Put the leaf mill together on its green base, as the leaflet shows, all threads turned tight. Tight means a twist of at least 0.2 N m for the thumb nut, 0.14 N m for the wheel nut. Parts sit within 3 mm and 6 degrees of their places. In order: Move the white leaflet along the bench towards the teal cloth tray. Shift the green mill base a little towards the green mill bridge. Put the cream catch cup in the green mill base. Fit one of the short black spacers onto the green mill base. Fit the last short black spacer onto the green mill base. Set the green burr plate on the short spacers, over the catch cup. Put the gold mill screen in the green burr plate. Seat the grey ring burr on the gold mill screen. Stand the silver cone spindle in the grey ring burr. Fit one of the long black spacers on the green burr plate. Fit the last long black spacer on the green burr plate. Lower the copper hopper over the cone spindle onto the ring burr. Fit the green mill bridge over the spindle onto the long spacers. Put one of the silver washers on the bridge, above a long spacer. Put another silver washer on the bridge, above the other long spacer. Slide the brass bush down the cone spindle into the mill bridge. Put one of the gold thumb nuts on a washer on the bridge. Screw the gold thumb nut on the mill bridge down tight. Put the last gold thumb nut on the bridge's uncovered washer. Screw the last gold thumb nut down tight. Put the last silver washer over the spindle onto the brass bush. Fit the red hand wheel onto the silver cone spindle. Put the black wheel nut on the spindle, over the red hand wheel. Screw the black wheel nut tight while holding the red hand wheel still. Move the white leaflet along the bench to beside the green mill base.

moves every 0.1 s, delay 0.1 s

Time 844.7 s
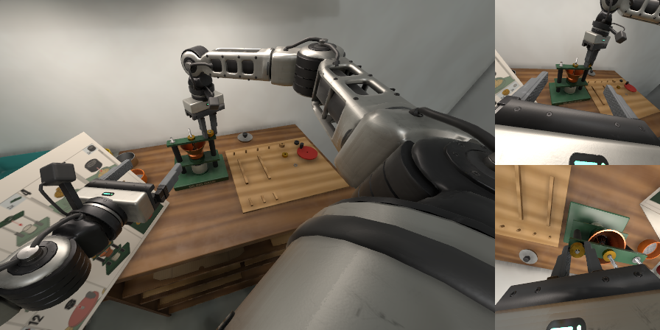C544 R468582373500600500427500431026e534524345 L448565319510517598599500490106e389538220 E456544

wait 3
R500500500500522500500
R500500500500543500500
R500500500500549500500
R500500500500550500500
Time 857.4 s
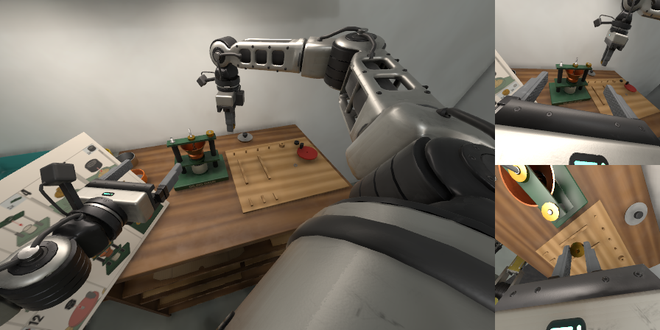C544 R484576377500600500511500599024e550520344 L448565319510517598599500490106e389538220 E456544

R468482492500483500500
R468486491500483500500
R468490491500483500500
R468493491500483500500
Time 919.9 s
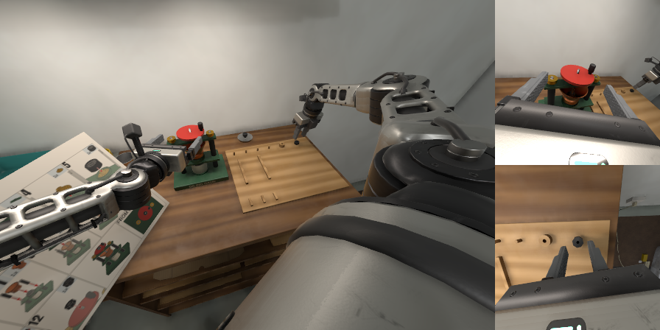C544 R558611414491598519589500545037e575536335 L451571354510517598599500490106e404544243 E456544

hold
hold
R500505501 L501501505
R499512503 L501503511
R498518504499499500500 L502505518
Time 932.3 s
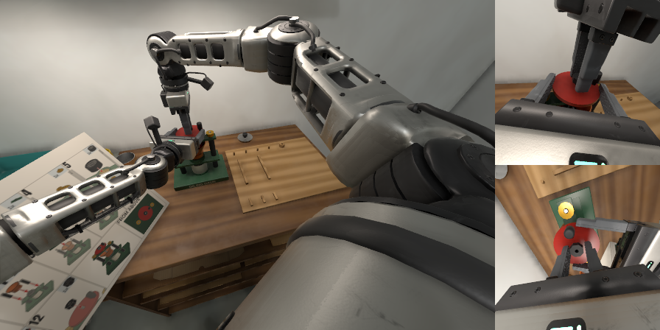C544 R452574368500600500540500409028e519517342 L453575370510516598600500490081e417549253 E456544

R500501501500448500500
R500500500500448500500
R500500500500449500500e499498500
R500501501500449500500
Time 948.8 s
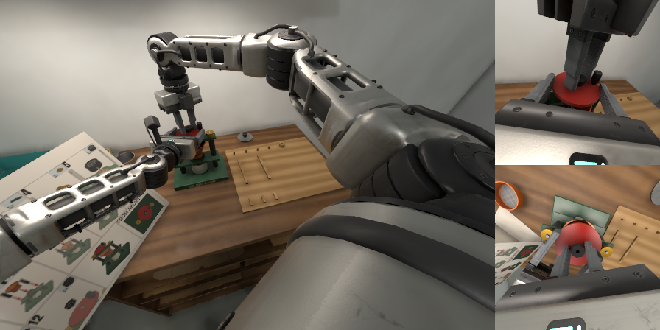C544 R452574369500600500553500585028e519520343 L453575370510516598600500490081e417548253 E456544

R500500501500449500500
R500501500500448500500
R500501500500448500500
R499501501500449500500
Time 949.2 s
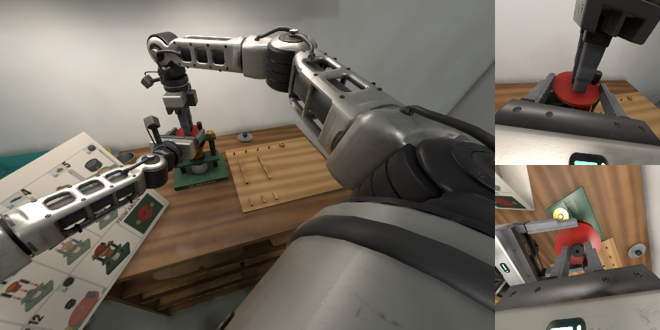C544 R452574369500600500487500599028e519521343 L453575370510516598600500490081e417548253 E456544

R500501501500449500500
R500500501500448500500e501498500
R500500501500448500500
R499500500500449500500
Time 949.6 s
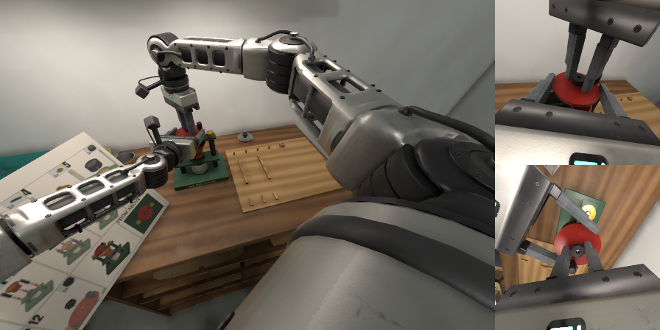C544 R453575369500600500421500561028e520521343 L453575370510516598600500490081e417549253 E456544

R500501500500449500500
R500501500500449500500
R500501500500448500500
R499501501500448499500
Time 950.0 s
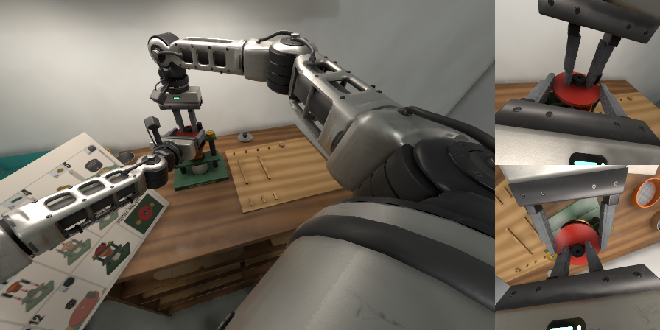C544 R452575369499600501402500478028e520522343 L453575370510516598600500490081e417549253 E456544

R500501501500452499500
R500500500500470500500
hold
hold
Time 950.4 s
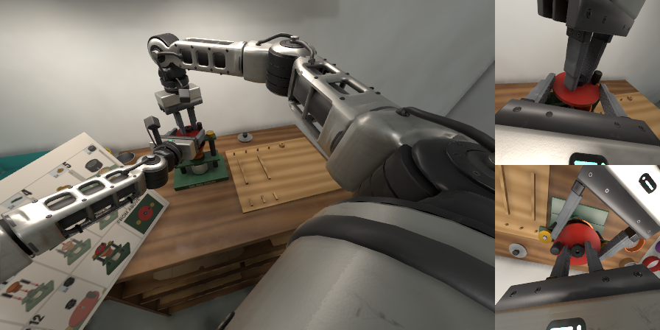C544 R452575369500600500428500430028e520523343 L453575370510516598600500490081e417549253 E456544

R499501500500500500472
hold
hold
hold
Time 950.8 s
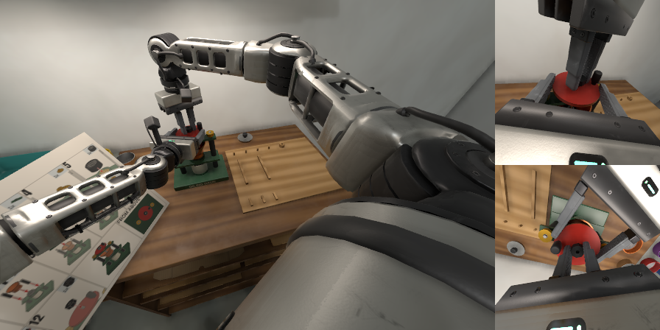C544 R452575369500600501429500429022e520523343 L452575370510516598600500490081e417549253 E456544

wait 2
R500501501499522500500
R500501501499544500500
R500501500500551500500e498496500
R500501500500551500500
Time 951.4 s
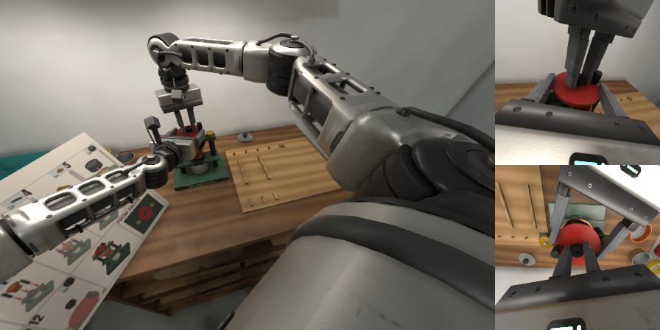C544 R452575369500600501406500465022e520522343 L453575370510516598600500490081e417549253 E456544

R500501500499552500500
R500501501499552500500
R500501500499551500500
R500501500499551501500
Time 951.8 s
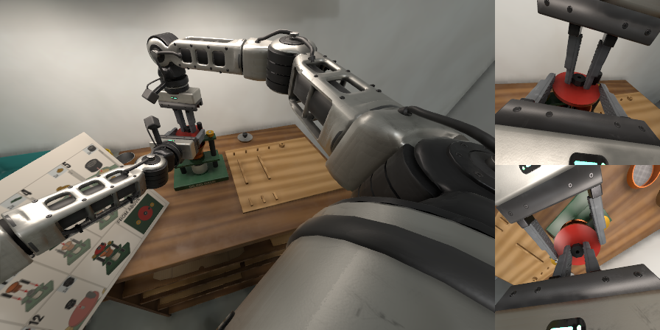C544 R452575369500600501409500541022e519522343 L453575370510516598600500490081e417549253 E456544

R500501500499552501500
R499501500499552500500
R499501500500552500500
R499501500500552500500e500495499
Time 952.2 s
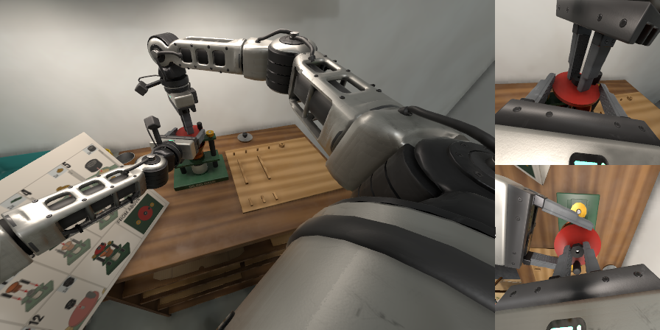C544 R452575369500600500456500590022e519521343 L453575370510516598600500490081e417549253 E456544

R500501500499551501500
R500501500499551501500
R499501500499552501500
R499501500499552500500
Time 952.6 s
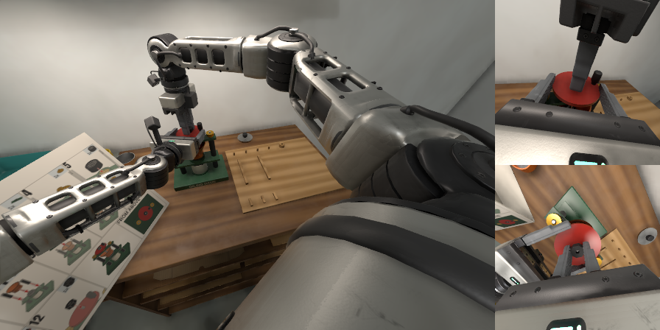C544 R452575369500600501532499595022e519520343 L453575370510516598600500490081e417549253 E456544

R499501500499551500500
R499501500500551501500
R499501500500552501500
R499501500500552501500
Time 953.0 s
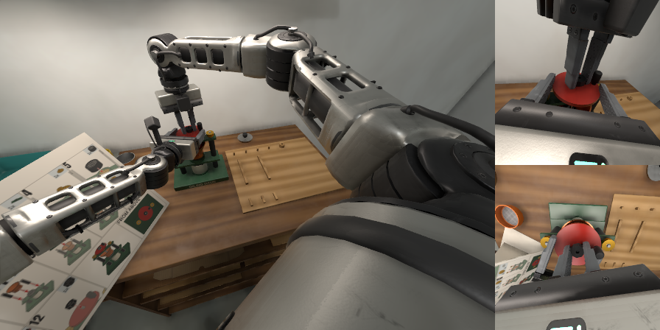C544 R452575369501600500590499545022e519520342 L453575370510516598600500490081e417549253 E456544

R499501500499551501500e499496500
R499501500499551501500
R499501500500552501500
R499501500500552501500
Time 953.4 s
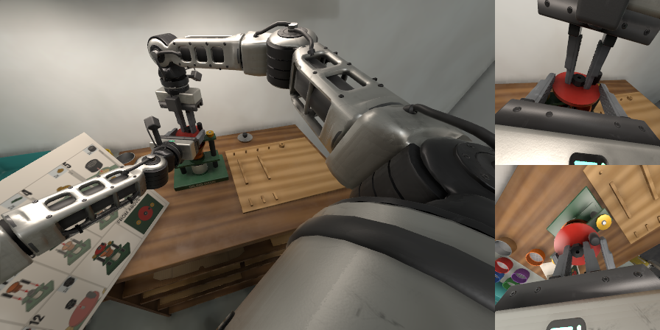C544 R452575369500600500595500468022e519518342 L453575370510516598600500490081e417549253 E456544

R499501501500551501500
R499501501500551501500
R499501501500552501500
R499501501500548501500
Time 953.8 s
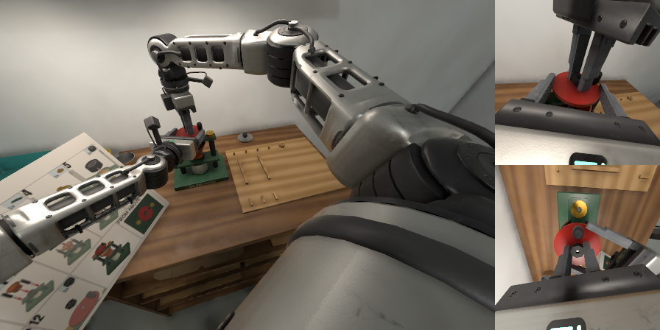C544 R452575369500600500545500411022e519518342 L453575370510516598600500490081e417549253 E456544

R499501501500530500500
hold
hold
R499501500500500501500
